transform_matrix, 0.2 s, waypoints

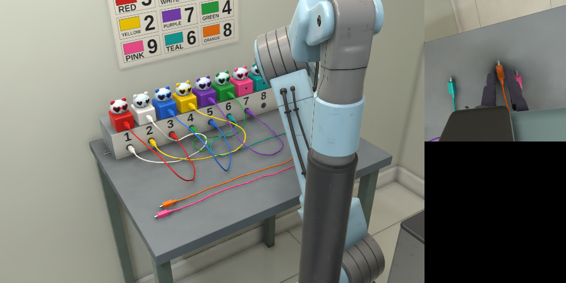R 437 -306 32, 0 -50 -87, -100 0 0, 18. Base. Camera -337 468 666, 76 -39 -52, -48 -88 -5
matrix: -0.003 -1.000 -0.003 0.437 -0.865 0.004 -0.502 -0.306 0.502 0.001 -0.865 0.032; gripper: 0.018
base: 0.000 0.000 0.000

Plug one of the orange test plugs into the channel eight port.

matrix: -0.010 -1.000 -0.008 0.437 -0.873 0.012 -0.488 -0.307 0.489 0.002 -0.873 0.022
